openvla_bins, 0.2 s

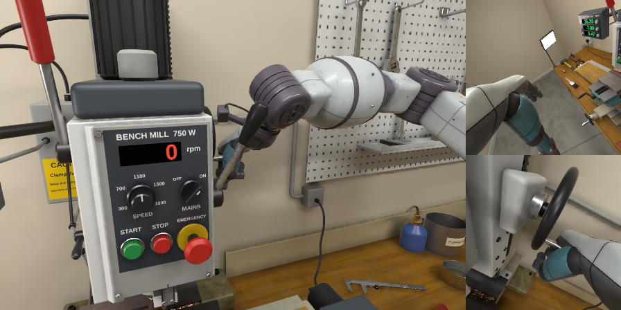R -8 84 638, -13 97 22, -34 -25 90, 0, tips 47 78 128, 30 53 79, 8 50 80. L 136 42 -1, 0 96 27, 94 -9 34, 119, tips 21 13 152, 30 -130 154, 6 -130 154. Camera 599, 0 -96 -27

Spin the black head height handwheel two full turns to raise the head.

128 128 126 128 128 128 0 128 128 128 128 128 128 128 128 128 128 128 128 128 128 128 255 128 128 128 128 128 128 128 128 128
